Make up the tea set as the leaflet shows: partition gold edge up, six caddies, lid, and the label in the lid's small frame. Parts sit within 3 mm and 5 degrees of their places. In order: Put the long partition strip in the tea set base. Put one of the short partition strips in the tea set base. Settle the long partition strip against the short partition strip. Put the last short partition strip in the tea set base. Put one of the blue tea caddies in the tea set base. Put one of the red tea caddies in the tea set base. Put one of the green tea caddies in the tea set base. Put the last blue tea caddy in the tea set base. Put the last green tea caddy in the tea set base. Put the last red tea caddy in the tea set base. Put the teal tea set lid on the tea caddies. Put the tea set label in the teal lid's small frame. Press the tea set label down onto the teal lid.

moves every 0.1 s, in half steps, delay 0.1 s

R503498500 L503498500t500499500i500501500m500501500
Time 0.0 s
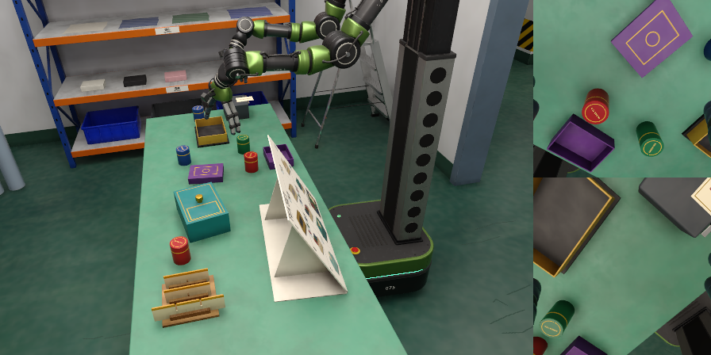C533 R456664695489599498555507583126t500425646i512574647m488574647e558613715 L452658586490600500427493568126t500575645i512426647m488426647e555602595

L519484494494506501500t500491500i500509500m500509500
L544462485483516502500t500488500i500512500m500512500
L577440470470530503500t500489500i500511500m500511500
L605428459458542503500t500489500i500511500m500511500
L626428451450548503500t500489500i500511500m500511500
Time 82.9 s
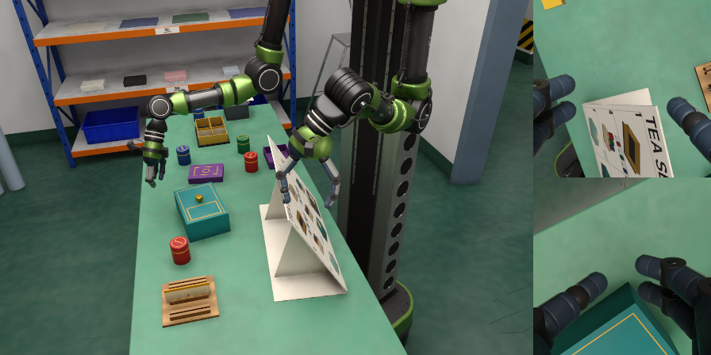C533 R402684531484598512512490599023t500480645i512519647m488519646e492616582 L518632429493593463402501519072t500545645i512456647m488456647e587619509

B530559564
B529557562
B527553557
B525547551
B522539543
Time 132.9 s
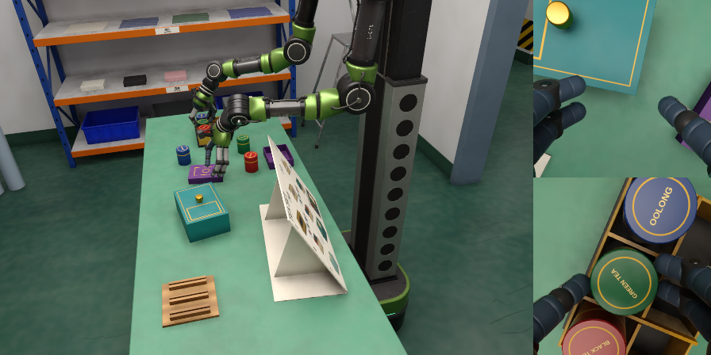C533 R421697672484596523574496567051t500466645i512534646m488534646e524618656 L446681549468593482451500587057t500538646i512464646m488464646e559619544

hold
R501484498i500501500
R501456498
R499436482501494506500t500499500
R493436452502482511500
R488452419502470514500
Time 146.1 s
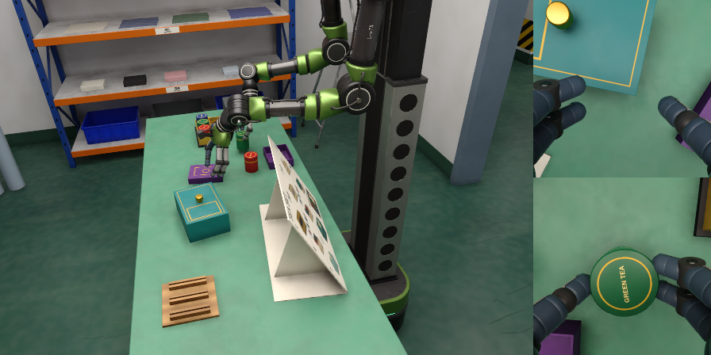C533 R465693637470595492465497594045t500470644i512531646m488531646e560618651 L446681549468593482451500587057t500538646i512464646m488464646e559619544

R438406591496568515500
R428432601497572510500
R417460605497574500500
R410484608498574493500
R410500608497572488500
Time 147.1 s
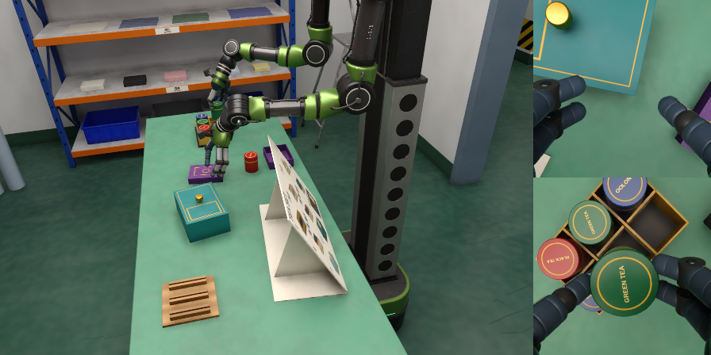C533 R437678674476595517551498586045t500470644i512531646m488531646e542620653 L446681550468593482451500587057t500538646i512464646m488464646e559619544

hold
hold
hold
R501508498500498497500
R501520498499498494500
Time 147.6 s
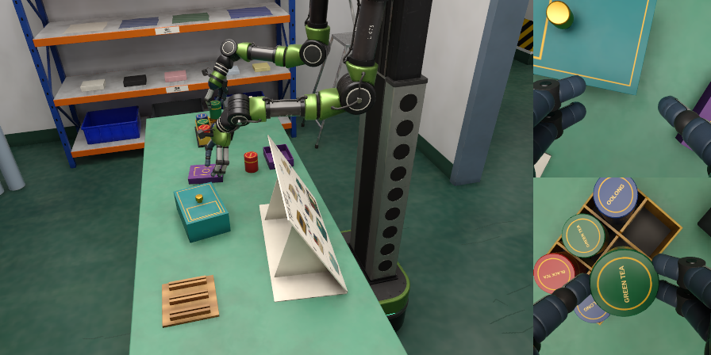C533 R436678676477596519555497584045t500470644i512531646m488531646e540619653 L446681549468593482451500587057t500538646i512464646m488464646e559619545

R501530498
R503538500
R503538500
R503540500
R503546500
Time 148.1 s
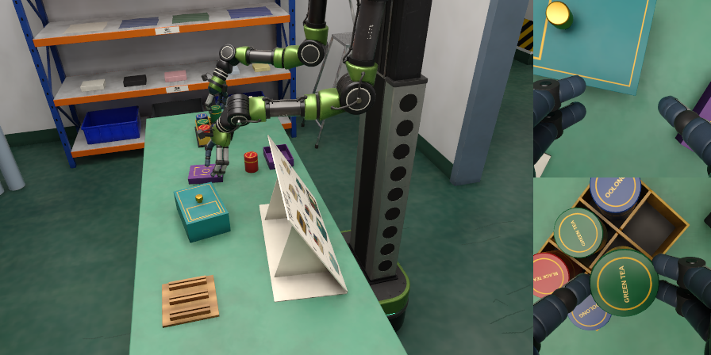C533 R435683676480596518554496584045t500470644i512531646m488531646e538619654 L446681549468593482451500587057t500538646i512464646m488464646e559619544

R503552500
R501556498
R501552498
R503536500
R503518500
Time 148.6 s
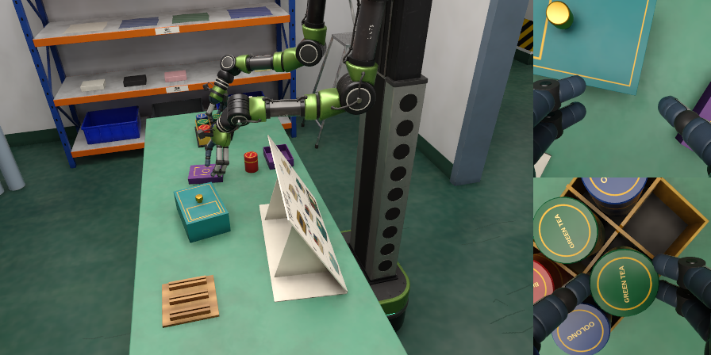C533 R435695675480596518554496584045t500470644i512531646m488531646e536619654 L446681549468593482451500587057t500538646i512464646m488464646e559619545

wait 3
Rt500511498i500490498m500490498
Rt500504500i500496500m500496500
Rt500499500i500501500m500501500
Rt500498500i500502500m500502500
Rt500497500i500503500m500503500
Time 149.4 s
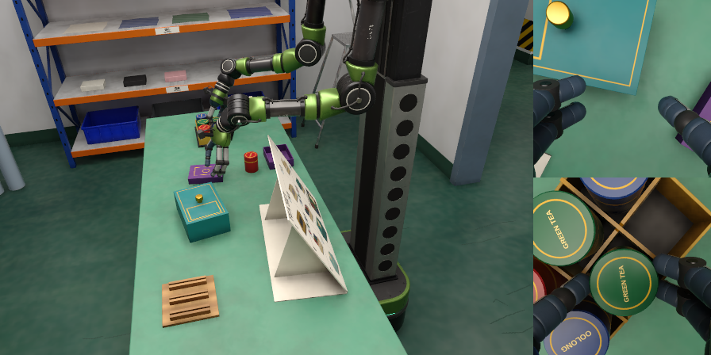C533 R435697676479596518554496584048t500468645i512532647m488532646e536619655 L446681549468593482451500587057t500538646i512464646m488464646e559619545

Rt500497500i500503500m500503500
hold
Rt500498500i500502500
R503494500t500498500m500501500
R503468500
R506440492499496502500m500501500
R523426462501482506500t500499501
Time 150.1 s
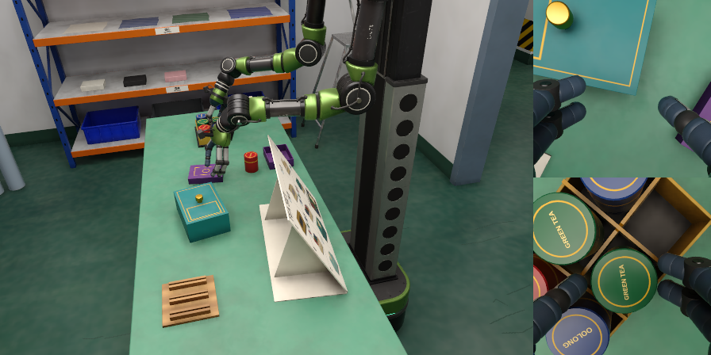C533 R436695675479596518554496584055t500464645i512536646m488536646e536619655 L446681549468593482451500587057t500538646i512464646m488464646e559619544

R546432425503464510500
R565450389502448511500
R577468366501438508500
R584484353501432506500
R585492349500428503500
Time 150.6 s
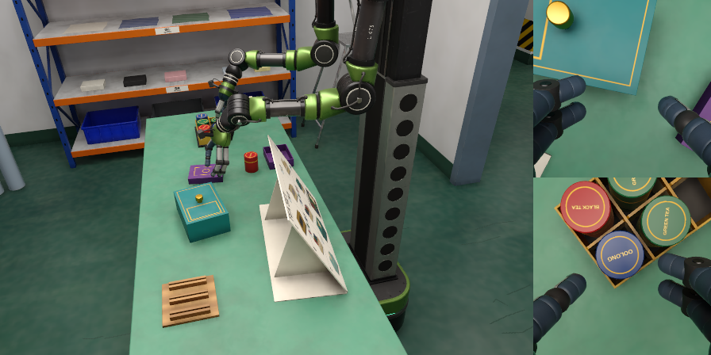C533 R444684660470595513532497595057t500463646i512536646m488536646e549619651 L446681549468593482451500587057t500538646i512464646m488464646e559619545

R585496349500428500500
R585498349498428499500
R585500349498428496500
R585500349498428496500
R580500355498432496500
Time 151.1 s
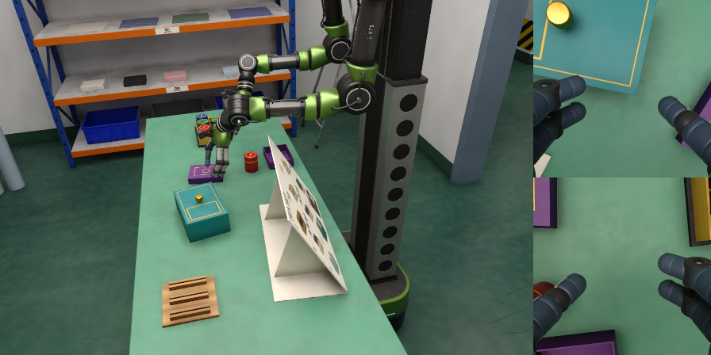C533 R462683625467594496478496597057t500463646i512536646m488536646e561618654 L446681549468593482451500587057t500538646i512464646m488464646e559619544

R574500366501436496500
R562498389501446496500
R549498414501458496500
R532500447499474494500
hold
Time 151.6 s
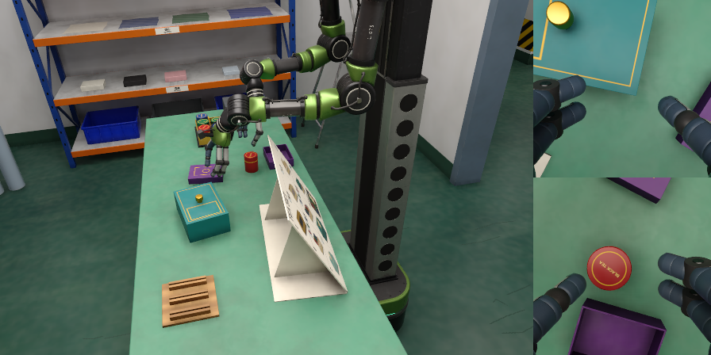C533 R475683601473595486442496581057t500463646i512536646m488536646e558618659 L446681549468593482451500587057t500538646i512464646m488464646e559619544

hold
hold
hold
R501510498t500496500i500505500m500504500
R501520498t500492500i500508500m500508500
R501530498500500503500
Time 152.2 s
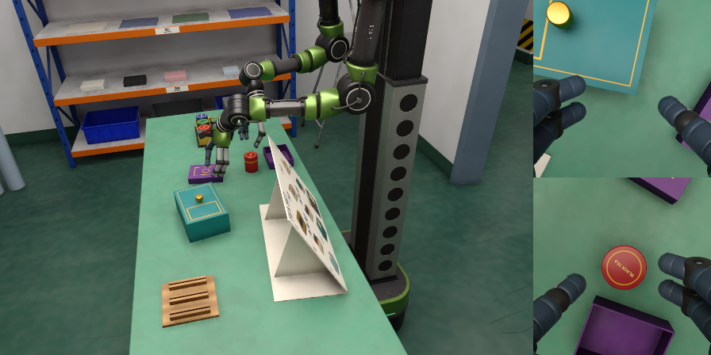C533 R476683599475596484439497579058t500462646i512537647m488537646e556618659 L446681549468593482451500587057t500538646i512464646m488464646e559619544

R500532500
R502532501
R502532501
R502536501
R502540501
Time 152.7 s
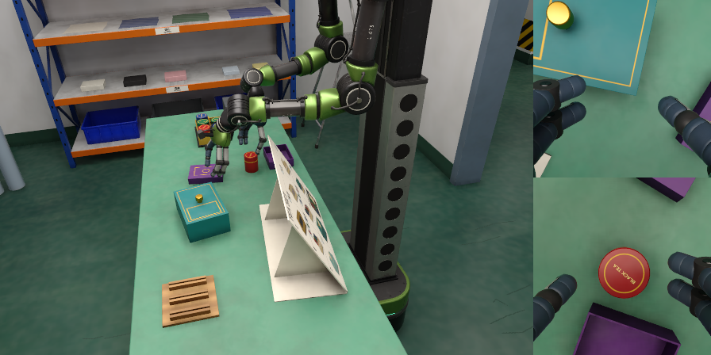C533 R476690599474595485439497579072t500455646i512543646m488544646e555618659 L446681549468593482451500587057t500538646i512464646m488464646e559619544

R502546501
R500544500
R501532498
hold
hold
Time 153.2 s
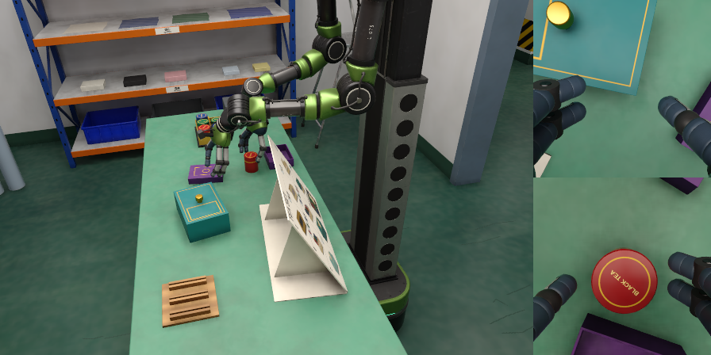C533 R476699599475595485439497579072t500455646i512543646m488544646e553619657 L446681549468593482451500587057t500538646i512464646m488464646e559619544

hold
hold
R502500501t500508500i500491500m500491500
Rt500512500i500488500m500488500
Rt500512500i500488500m500488500
Rt500504500i500498500m500498500
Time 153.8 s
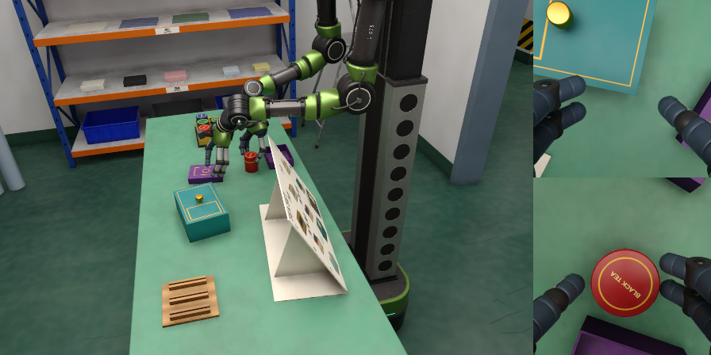C533 R476699599474595485439497579055t500463646i512535647m488535646e553619657 L446681549468593482451500587057t500538646i512464646m488464646e559619544

Rt500505499i500496500m500496500
Rt500511497i500491498m500491498
Rt500517495i500486497m500486497
hold
R501480506t500515496i500487497m500486497
R497448510500504500500
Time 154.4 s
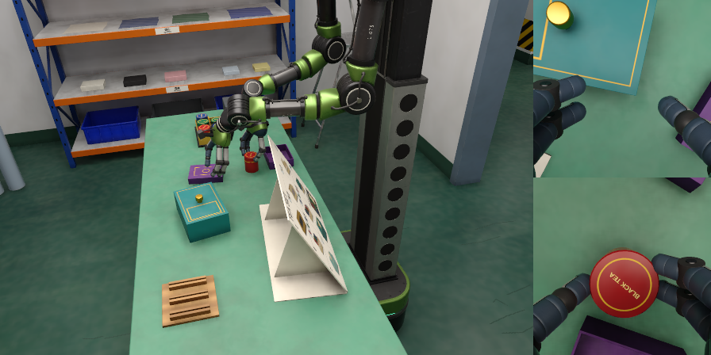C533 R476699599474595485439496579044t500470644i512531646m488531646e553619657 L446681549468593482451500587057t500538646i512464646m488464646e559619544

R488422533499512502500
R471416566498526503500
R457426595498536503500
R448438613498544503500
R444450623500548503500
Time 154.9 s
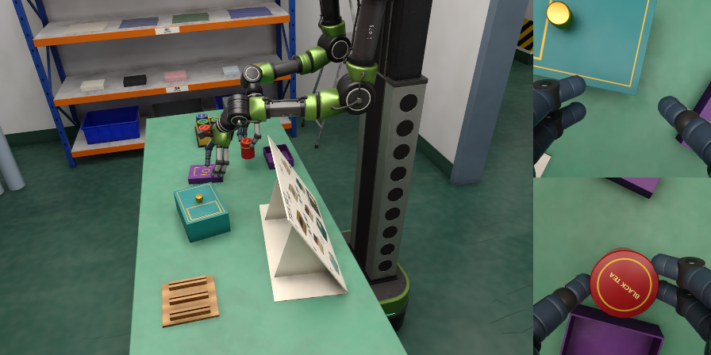C533 R473688606472595486446497584044t500470644i512530646m488531646e559618658 L446681549468593482451500587057t500538646i512464646m488464646e559619544

R443458627502550501500
R439464629502550501500
R439468629500552503500
R438474631500552503500
R440480632500552503500
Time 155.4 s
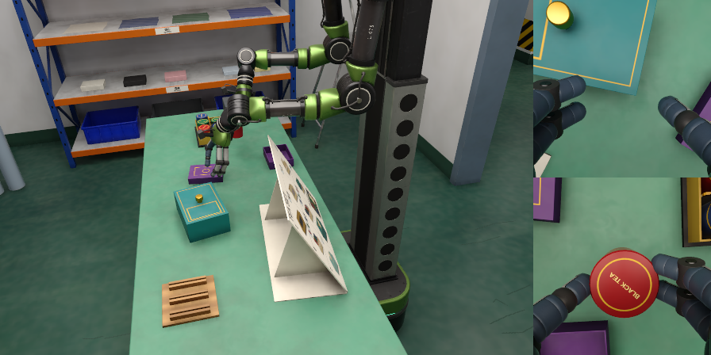C533 R460678634468595496480498598044t500470644i512530646m488531646e560618652 L446681549468593482451500587057t500538646i512464646m488464646e559619544

R440484632503552502500
R438488631503552502500
R438492631502552501500
R438498631500552500500
R436502630501552498500
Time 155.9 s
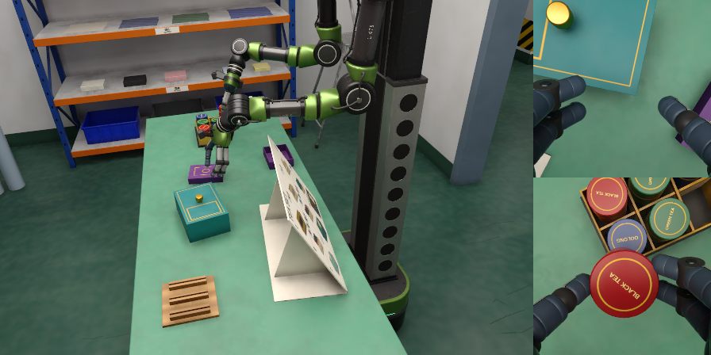C533 R447675661468594508517497599044t500470644i512530646m488531646e551619650 L446681549468593482451500587057t500538646i512464646m488464646e559619544

R437508625501550496500
R441512613501546496500
R449514596499540494500
R464512568500528497500
R481504539501516498500
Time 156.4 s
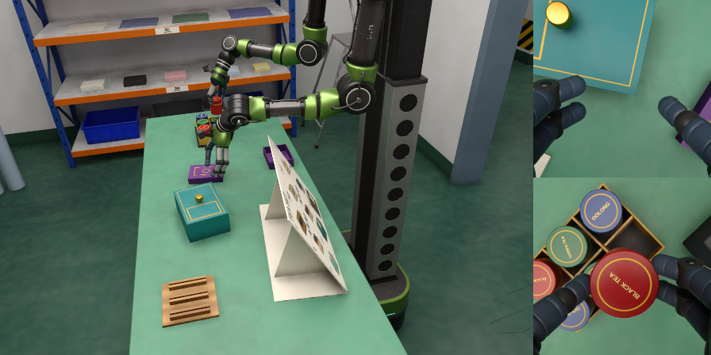C533 R435677685475595517548497587044t500470644i512530646m488531646e536619655 L446681550468593482451500587057t500538646i512464646m488464646e559619544

R494500515
hold
hold
hold
hold
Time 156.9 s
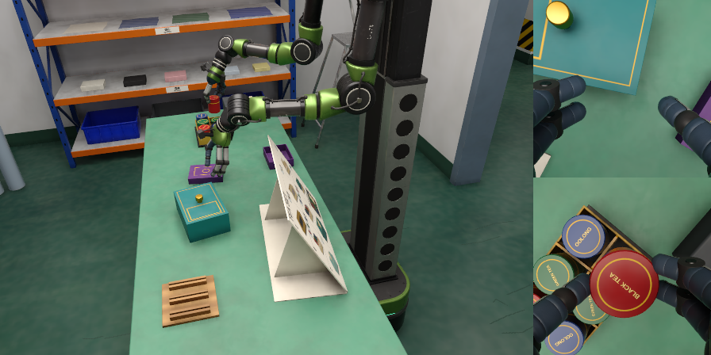C533 R432678691477595519555497584044t500470644i512530646m488531646e533619657 L446681550468593482451500587057t500538646i512464646m488464646e559619544

hold
R501508498500500497500
R501520498498500496500
R501530498
R501536498
R503538500
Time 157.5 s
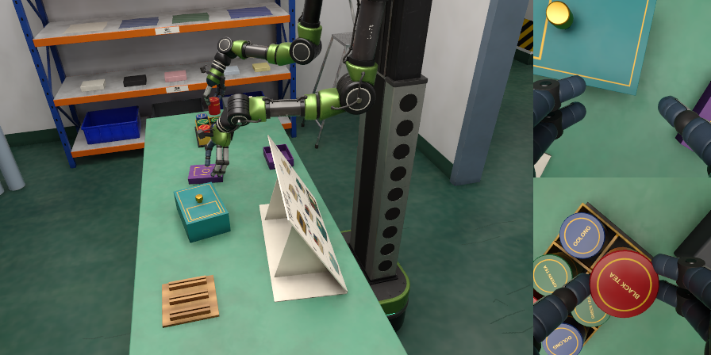C533 R432681690478596518554496584044t500470644i512530646m488531646e531619658 L446681550468593482451500587057t500538646i512464646m488464646e559619545

R503542500
R504546498
R504552498
R501554498
R501552498
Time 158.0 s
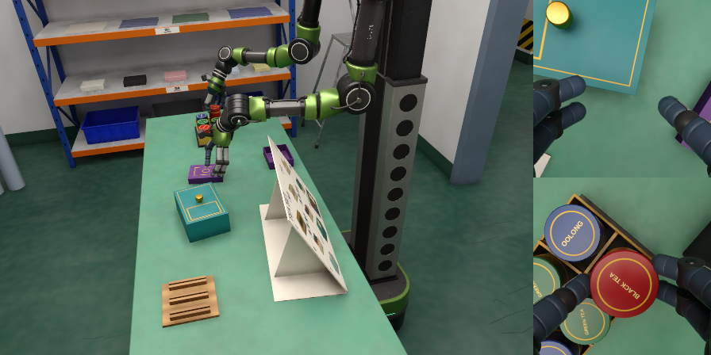C533 R432690690479596518554496584044t500470644i512530646m488531646e530618658 L446681550468593482451500587057t500538646i512464646m488464646e559619545

R503536500
R503520500
hold
hold
hold
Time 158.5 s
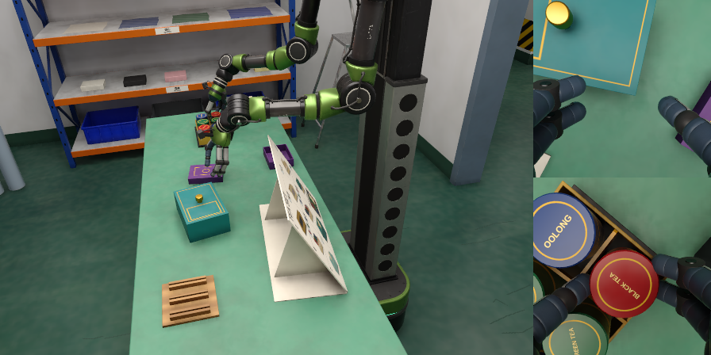C533 R432698690479596518554496584044t500470644i512530646m488531646e528618659 L446681550468593482451500587057t500538646i512464646m488464646e559619545

Rt500511498i500490498m500489498
Rt500504500i500497500m500496500
Rt500499500i500501500m500501500
Rt500498500i500502500m500502500
Rt500497500i500503500m500503500
Rt500497500i500504500m500504500
Ri500503500m500502500
Rt500498500m500502500
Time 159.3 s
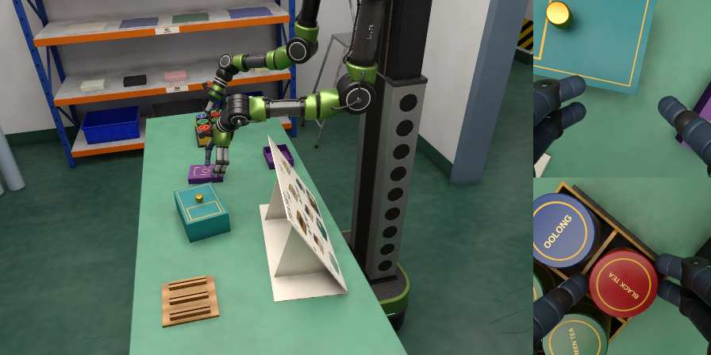C533 R432697690479596518554496584053t500465645i512535646m488535646e528618659 L446681550468593482451500587057t500538646i512464646m488464646e559619545

R503492500t500498500i500501500 L503492500
R502468497i500501500 L503464500
R503440490500496500500 L503428500
R504428461502478504500 L503392500
R508432429502456507500 L504372498
R508446402504438508500 L504362498
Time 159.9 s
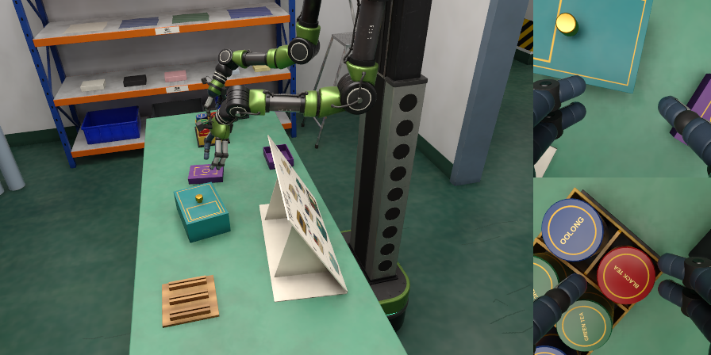C533 R432690689478596518552496585056t500463645i512536646m488536646e531619658 L446672550468593482451500587057t500538646i512464646m488464646e560619544

R509458387504428505500 L502360497
R507468380504424501500 L501362498
R506474378504422498500 L501368498
R506476378505422496500 L501386498
R506476378504422495500 L503408500
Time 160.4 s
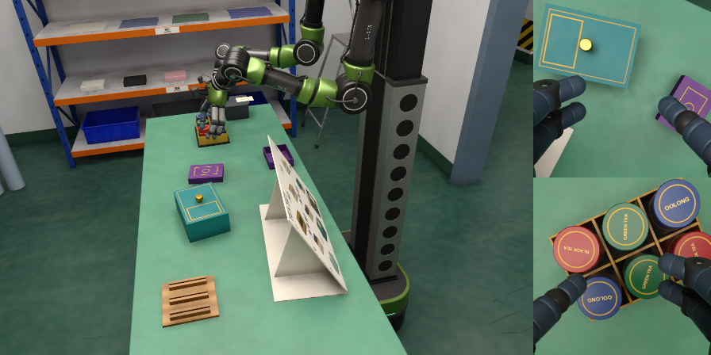C533 R433682666469595508506494600056t500463645i512536646m488536646e534619655 L446644549467593482451500587057t500538646i512464646m488464646e555619544

R508476379504424491500 L503442500
R505476382505426486500 L503470500
R503478395505434479500
R503482412505444476500
R502486444503464482500
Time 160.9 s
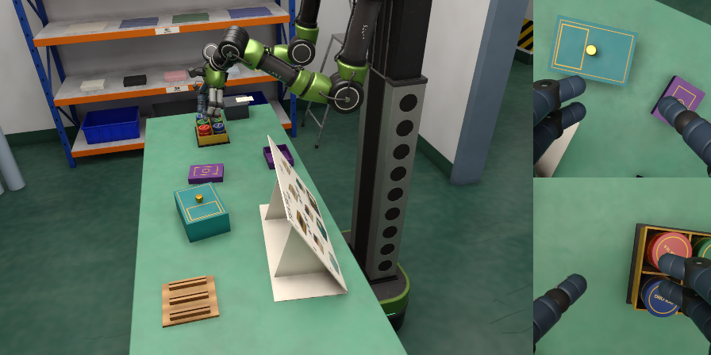C533 R434677642474597496454492589056t500463645i512536646m488536646e526618654 L446632549468593482451500587057t500538646i512464646m488464646e551618544

hold
hold
hold
R503498500
R503498500500500500500
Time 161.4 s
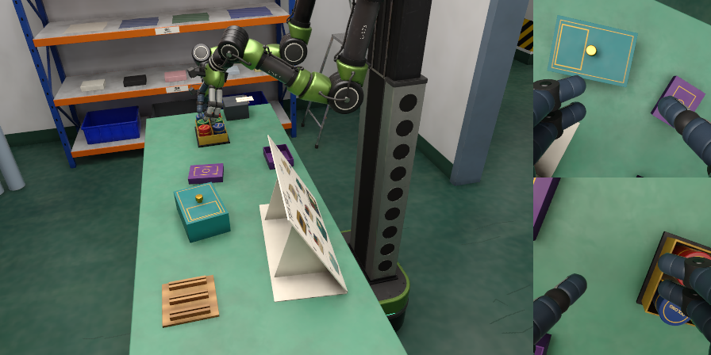C533 R434676635483598494441494580056t500463645i512536646m488536646e520617652 L446632549468593482451500587057t500538646i512464646m488464646e551618544

B500500503
B501500511
B503499522
B504498534
B505498545
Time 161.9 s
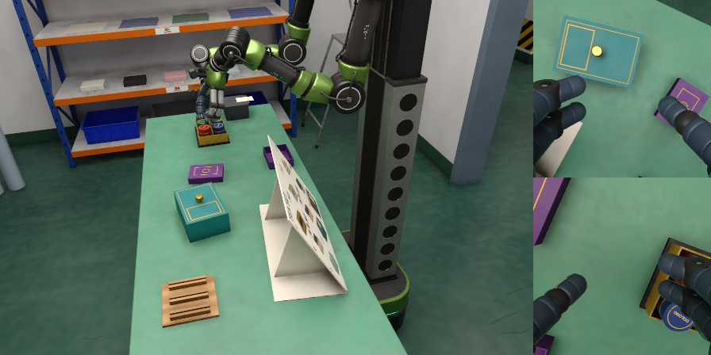C533 R433676630483598493438495578056t500463645i512536646m488536646e517617651 L448632546468593480448500586057t500538646i512464646m488464646e552618544

R500500500 B507498555
B508497563
B509496570
B509496575
B510497579
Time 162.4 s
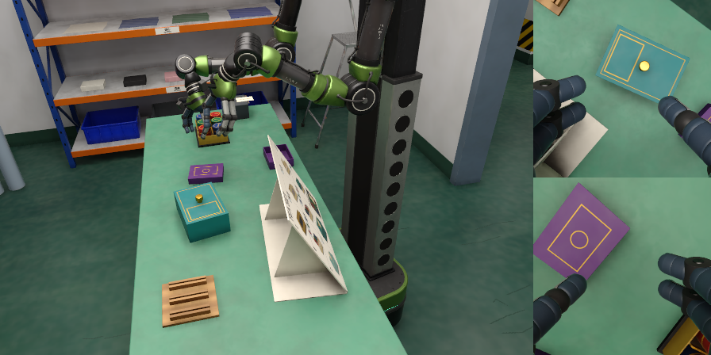C533 R426676601485598490423494564056t500463645i512536646m488536646e505617638 L458632521473593474432500573057t500538646i512464646m488464646e561618541

B510497580
B510497580
B509497578
B509497574
B508497567
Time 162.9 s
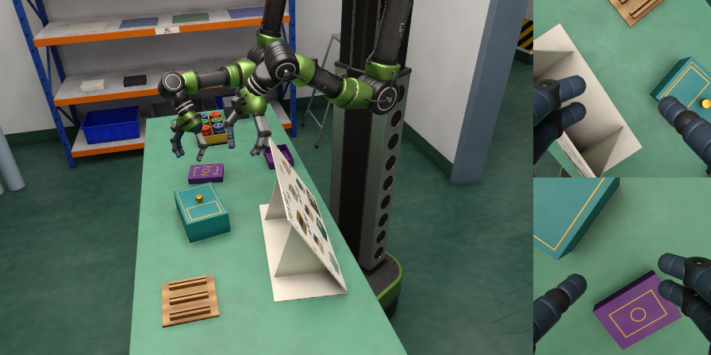C533 R427676558488598486408495539056t500463645i512536646m488536646e492617617 L481632491482593468414500550057t500538646i512464646m488464646e574618540

B507497560
B506497551
B505498541
B504499530
B502499518
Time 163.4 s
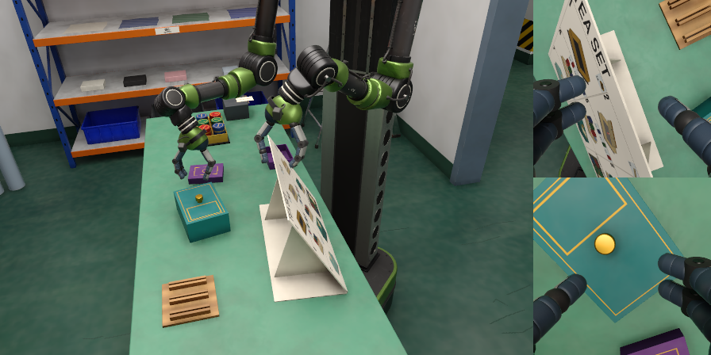C533 R435676531491598484402494520056t500463645i512536646m488536646e487617600 L501632476488593465405500532057t500538646i512464646m488464646e583618542

hold
hold
hold
hold
hold
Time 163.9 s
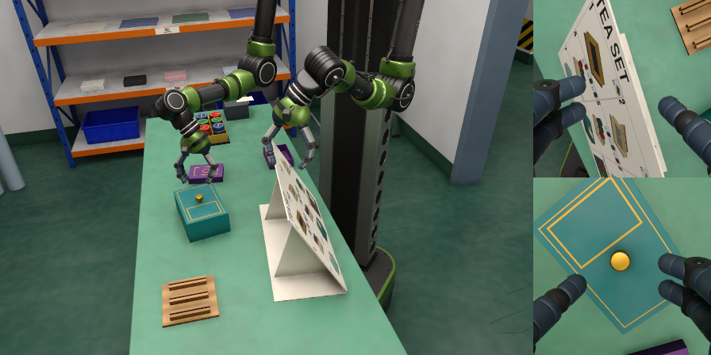C533 R437676525492598484401494516056t500463645i512536646m488536646e486617598 L506632473490593464404500528057t500538646i512464646m488464646e584618542

hold
R503510500t500505500i500495500m500495500
R503520500
R504528501500498500500i500495500
R503530500t500504500i500495500m500495500
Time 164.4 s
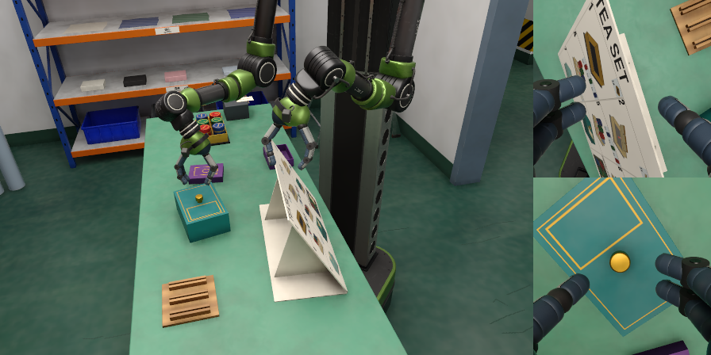C533 R437677525492598484401495516050t500466645i512533646m488533646e486617597 L506632473490593464404500528057t500538646i512464646m488464646e584618542

R504532498t500502500i500498500m500498500
R504534498t500509498i500493499m500493499
R504536498500498500500t500502500i500498500m500498500
R503540500t500508499i500493499m500493499
R502544501t500497502i500502501m500501501
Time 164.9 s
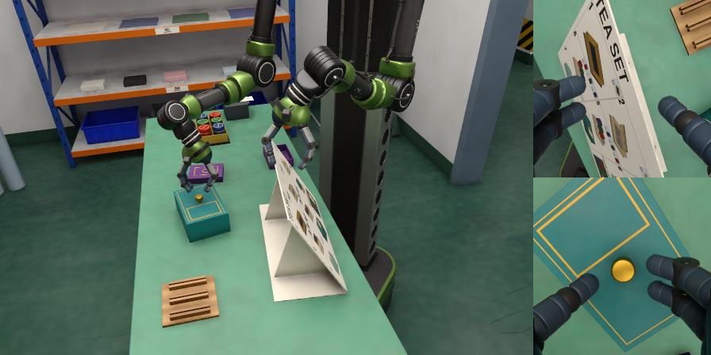C533 R438684524492598484401495515036t500474644i512526646m488527646e486616597 L506632473490593464404500528057t500538646i512464646m488464646e584618542

R502544501t500497501
R502532501
hold
hold
hold
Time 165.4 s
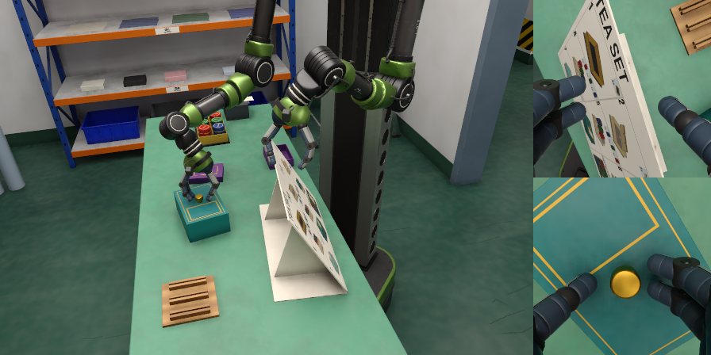C533 R438692524492598484401495514039t500471645i512528647m488527647e484616595 L506632473490593464404500528057t500538646i512464646m488464646e584618542

hold
Rt500505500i500494500m500494500
hold
Rt500505500i500494500m500494500
Rt500505500i500494500m500494500
Rt500505500i500494500m500494500
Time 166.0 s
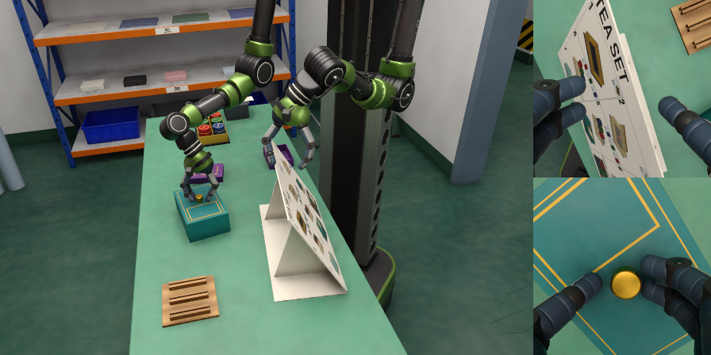C533 R438692524492598484401495514028t500476645i512522647m488521647e484616595 L506632473490593464404500528057t500538646i512464646m488464646e584618542

Rt500505500i500494500m500494500
Rt500505500i500494500m500499500
Rt500505500i500494499
Rt500499500i500494499
Rt500504498i500496498m500494498
Rt500513495i500490496m500487496
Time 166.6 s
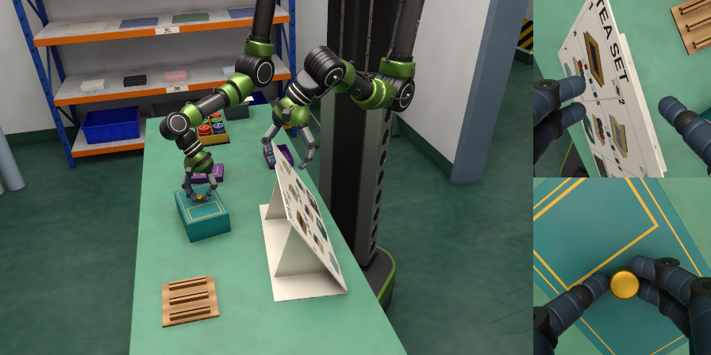C533 R438692524492598484401495514018t500482646i512515647m488518647e484616595 L506632473490593464404500528057t500538646i512464646m488464646e584618542

Rt500517493i500488495m500486495
R499482504499502502500m500488496
R498452509499504502500
R492422531496516502500
R481402563494532505500t500514494m500487495
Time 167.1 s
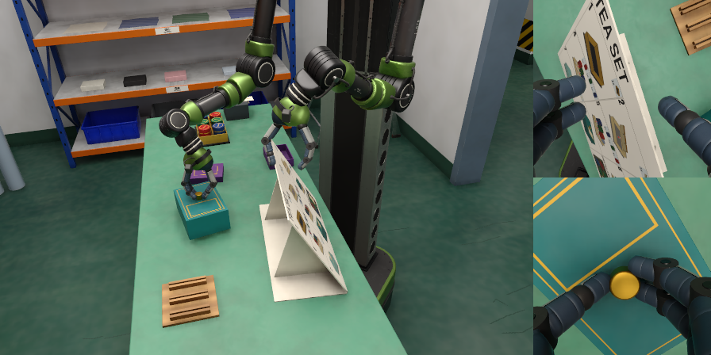C533 R438690525492598484401494515014t500484645i512513646m488516647e485616596 L506632473490593464404500528057t500538646i512464646m488464646e584618542

R470404597490550507500t500516493i500487495m500485494
R461414620488562509500t500518492i500485494m500484494
R456430634486570509500t500520491i500484493m500482493
R456446637486572509500
R456460637487574510500
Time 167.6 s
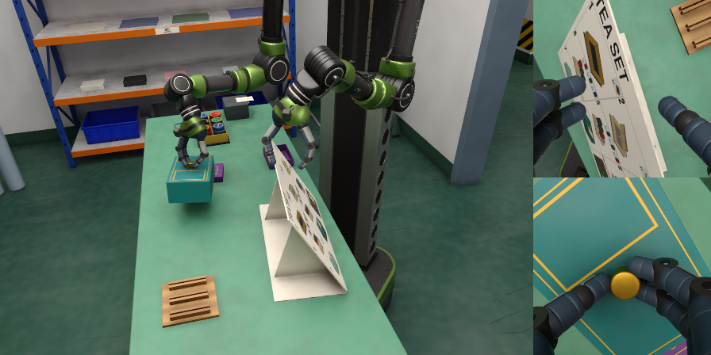C533 R431672543482596481412492547013t500484644i512513646m488516647e498619610 L506632473490593464404500528057t500538646i512464646m488464646e584618542

R454472635487574510500
R453482634489576512500
R453490634490576510500
R454494635490576510500
R454494635491576508500
